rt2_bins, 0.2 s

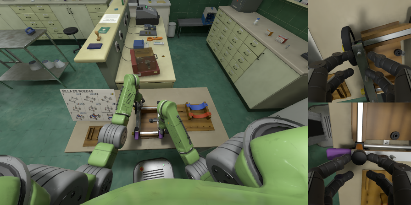R 339 -105 149, 0 0 -100, 100 -5 0, 28, tips 18 -22 146, 18 22 146, -18 20 146, -18 -20 145. L 548 58 148, 0 0 -100, -39 -92 0, 24, tips 19 21 146, 18 -19 145, -18 -18 145, -18 18 145. Base. Head -8 56. Camera 103 -10 824, 55 -8 -83, -14 -99 0

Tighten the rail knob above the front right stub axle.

0 130 128 128 128 127 155 186 128 127 128 128 128 128 128 128 128 128 128 128 127 126 128 128 128 154 189 128 128 128 128 128 128 128 128 128 128 128 128 128 128 128 128 128
